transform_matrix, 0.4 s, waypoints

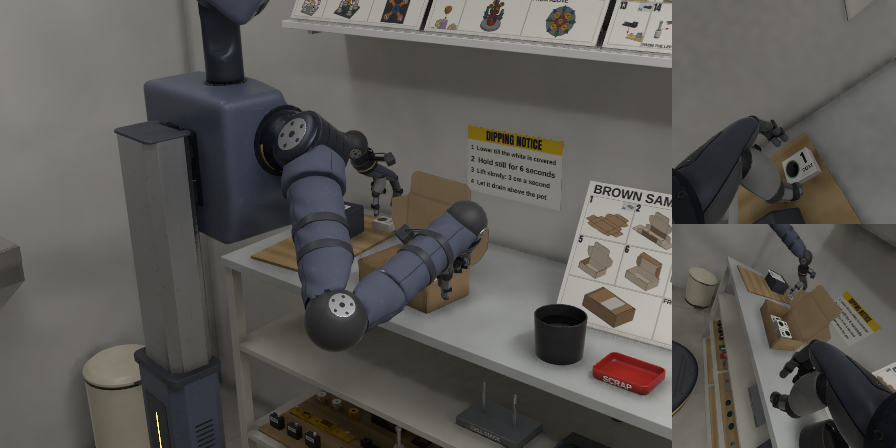R 291 -320 162, 9 11 -99, 57 81 14, 12, tips 16 28 125, 15 66 125, 7 44 74, -10 40 66, -21 39 60. L 682 277 70, 0 0 -100, -99 -16 0, 64, tips 15 -7 124, 24 -87 126, 6 -86 125, -10 -40 66, -22 -40 59. Base. Camera -806 -1396 878, 58 73 -36, 77 -63 -4
right matrix: -0.818 0.568 0.088 0.291 0.575 0.811 0.108 -0.320 -0.010 0.139 -0.990 0.162; gripper: 0.012; thumb: 0.016 0.028 0.125; index: 0.015 0.066 0.125; middle: 0.007 0.044 0.074; ring: -0.010 0.040 0.066; little: -0.021 0.039 0.060
left matrix: 0.163 -0.987 0.001 0.682 -0.987 -0.163 0.001 0.277 -0.001 -0.002 -1.000 0.070; gripper: 0.064; thumb: 0.015 -0.007 0.124; index: 0.024 -0.087 0.126; middle: 0.006 -0.086 0.125; ring: -0.010 -0.040 0.066; little: -0.022 -0.040 0.059
base: 0.000 0.000 0.000

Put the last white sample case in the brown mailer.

right gripper: 0.013; thumb: 0.015 0.028 0.125
left matrix: 0.164 -0.986 0.000 0.682 -0.986 -0.164 0.000 0.278 0.000 -0.001 -1.000 0.025; gripper: 0.060; thumb: 0.015 -0.009 0.125; index: 0.024 -0.083 0.125; middle: 0.006 -0.084 0.125; little: -0.021 -0.039 0.059
